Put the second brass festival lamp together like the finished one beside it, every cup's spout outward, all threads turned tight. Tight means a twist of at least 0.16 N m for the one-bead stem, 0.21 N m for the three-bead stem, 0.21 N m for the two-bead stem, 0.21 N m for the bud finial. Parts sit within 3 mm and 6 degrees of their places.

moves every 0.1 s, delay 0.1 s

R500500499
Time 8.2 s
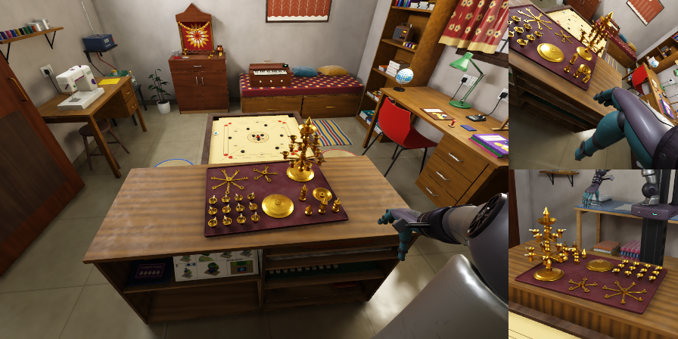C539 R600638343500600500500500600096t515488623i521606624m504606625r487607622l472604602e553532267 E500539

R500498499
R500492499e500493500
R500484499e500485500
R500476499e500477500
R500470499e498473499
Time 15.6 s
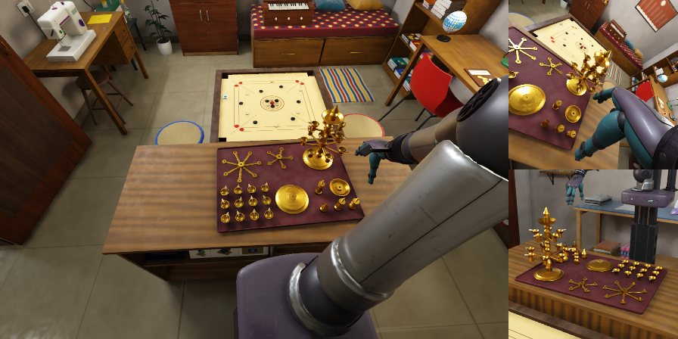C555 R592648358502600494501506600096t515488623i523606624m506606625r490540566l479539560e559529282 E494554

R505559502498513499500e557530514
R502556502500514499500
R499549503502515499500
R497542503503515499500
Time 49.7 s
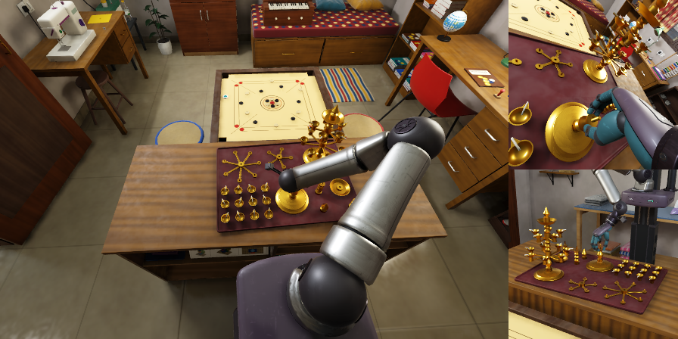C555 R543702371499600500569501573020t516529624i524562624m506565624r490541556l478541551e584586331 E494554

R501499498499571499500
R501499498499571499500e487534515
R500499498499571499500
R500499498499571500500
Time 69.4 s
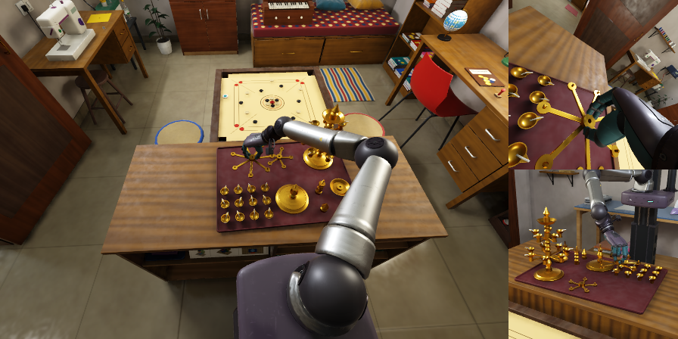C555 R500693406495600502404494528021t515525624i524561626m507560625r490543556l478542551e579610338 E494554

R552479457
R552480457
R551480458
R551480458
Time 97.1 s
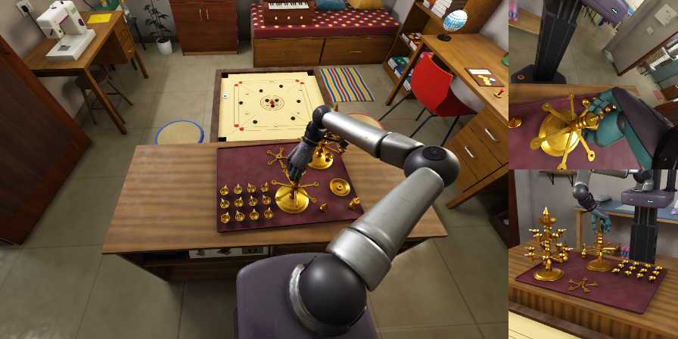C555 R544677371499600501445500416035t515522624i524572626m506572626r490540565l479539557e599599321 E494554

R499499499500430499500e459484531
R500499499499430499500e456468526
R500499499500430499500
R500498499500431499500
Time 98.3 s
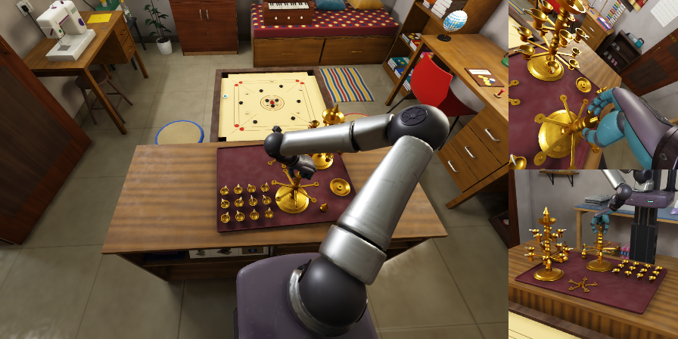C555 R544677371499600500597501526035t515522624i524572626m506572626r490540566l478539559e581576328 E494554

R500499498500431500500
R500499499501431500500
R500499499501431500500t500506500i500493500m500493500e532483450
R500499498501431500500t500502500i500497500m500498500
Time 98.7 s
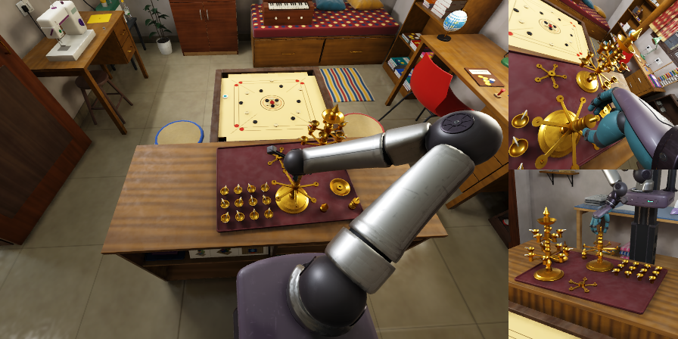C555 R544677371500600499548501587034t515522624i524572626m506571626r490540566l478539559e591569316 E494554

R500499498501435501500t500510498i499495499m500495498r500500498l501500499
R501498499501454501500t501517496i499492498m500493497r500500497l501500497e505485474
R501498499501475501500t502523493i499488497m499489496r500500497
Rr500500497l500500498
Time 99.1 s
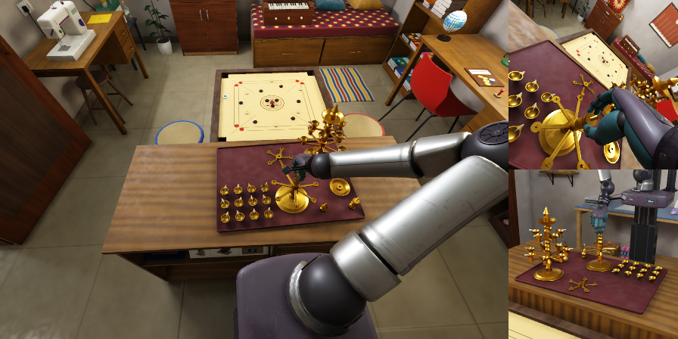C555 R543677371501600500483501599021t516529624i523566625m506566624r490540564l479539557e596563303 E494554

R501498501i499489497m500490497r500500497l500500498
Rt500520493r500500497l500501498
R501499501500504500500r500500497l501501498
R500499500500523500500t500521493r500501497l500501498
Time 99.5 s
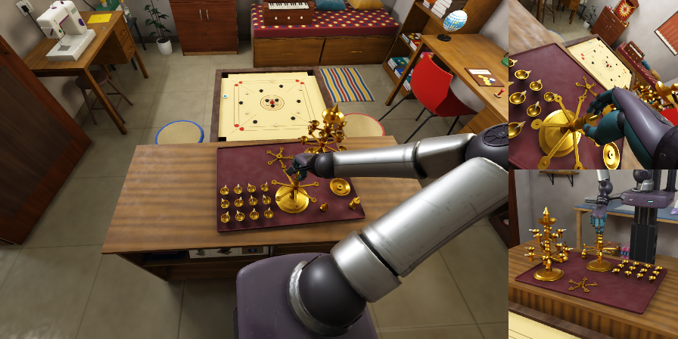C555 R544677371500600500479500598020t517529624i524564625m507565625r490540560l479540554e597562301 E494554

R500499500500544500500
R500499500500561500500i498491497r500501498l500500498e492522535
R501499500500567500500
R501499500500570500500e472521551
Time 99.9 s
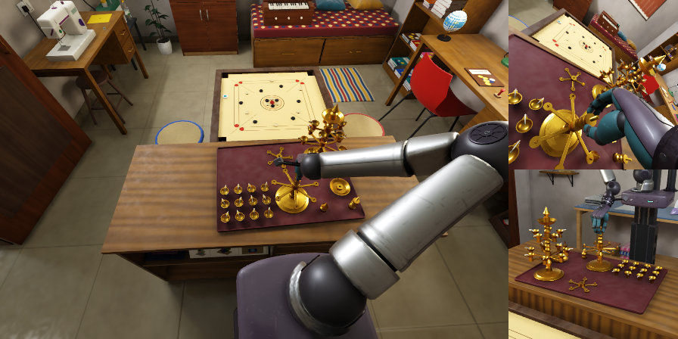C555 R543677371499600499527501596020t516529624i524564625m507565625r490541558l479541552e596567307 E494554

R501499500500570499500r499501499l500501499
R501499500500570499500e467523546
R501499499500570498500
R501499499500570499500r500502499e474527534
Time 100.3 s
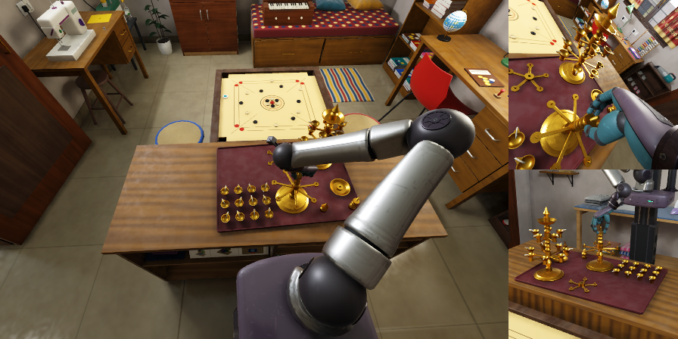C555 R544677371499600500588501548020t514529624i524563625m507564625r490542556l478542551e587573322 E494554

R501499499499570499500
R501499499499570499500t504522493
R501499498499570499500e487519516
R501499498499570500500e490513511
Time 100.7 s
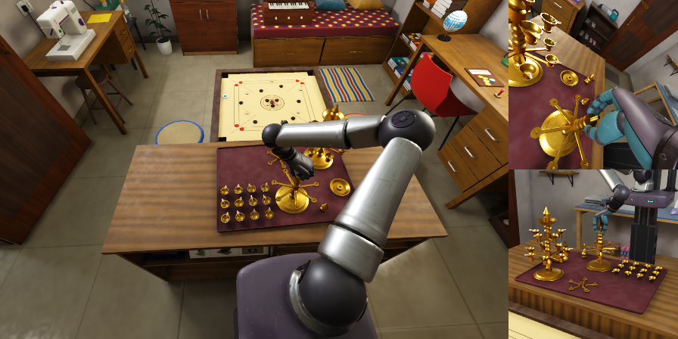C555 R544677371500600501595501470020t514529624i524564625m507565625r490543556l478542551e580582332 E494554

R501499498500569500500
R501499499500569500500
R501499499500570500500
R501499499499570500500
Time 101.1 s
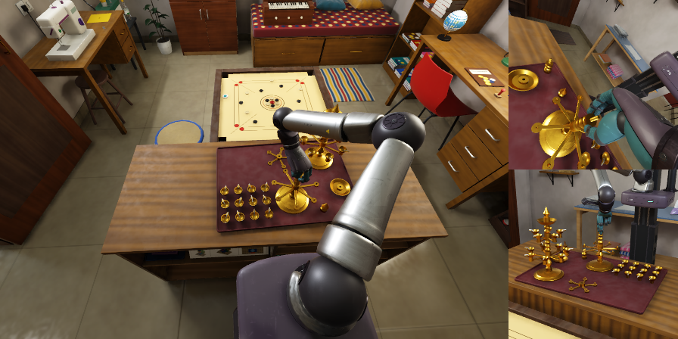C555 R544677371500600501546501411020t515529624i524564625m507565625r490543556l478542551e579586334 E494554

R501499499499570500500e532517483
R500499499499570501500
R500499499500570501500
R500499499500570501500e542502462
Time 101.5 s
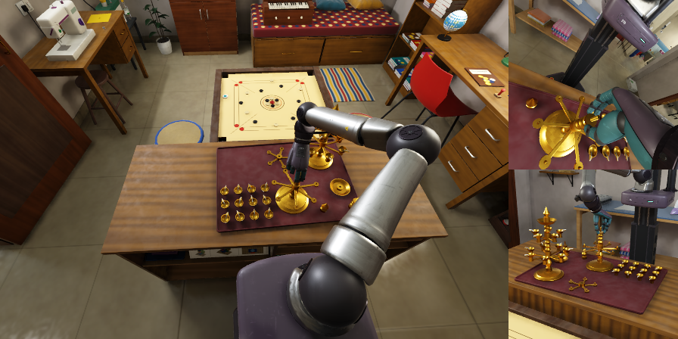C555 R544677371501600500468500405020t515529624i524564625m507565625r490543556l478542551e587591329 E494554

R500499499500570500500e546506454
R500499499500570501500e545507450
R500499499500570501500t504521492m499490496e544506443
R500499500500571501500e535495444
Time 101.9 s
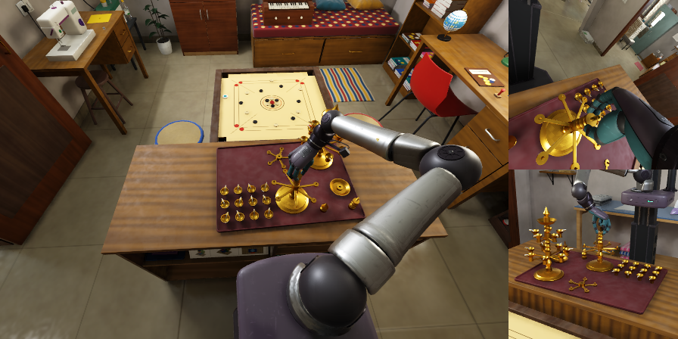C555 R544678371501600500410501457020t515530624i524564625m507565625r490543556l478542551e601592316 E494554

R500499500500567501500
R500499500501548501500
R500499499501526501500
hold
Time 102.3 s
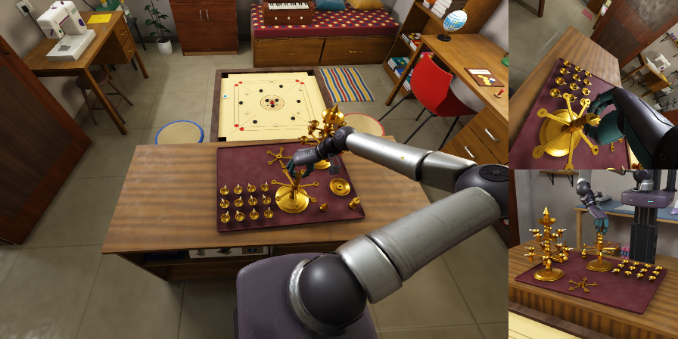C555 R544677371501600499403501523020t517530623i524565625m506565625r490543556l478542551e610587301 E494554

hold
hold
hold
R499499500500502500500t501510497i499495498m500495498
R499499500500504500500t499500500i500499500m500499500
